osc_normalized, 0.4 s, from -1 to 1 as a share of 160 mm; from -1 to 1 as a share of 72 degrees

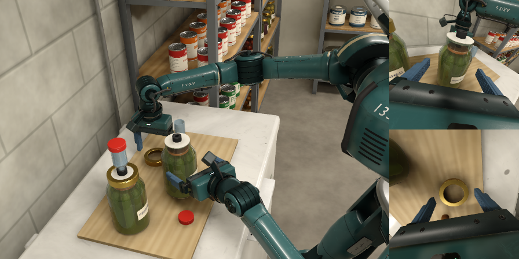R 623 -263 51, 1 0 -100, 95 -32 1, 92. L 510 -78 129, 56 -80 -22, -82 -57 -1, 110. Base. Camera 465 723 797, 3 -82 -57, -100 0 -5

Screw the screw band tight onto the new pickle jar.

[0.002, 0.001, -0.130, 0.000, 0.000, 0.000, -0.68, 0.125, -0.192, -0.153, 0.000, 0.007, -0.001, -1.00, 0.000, 0.000, 0.000]
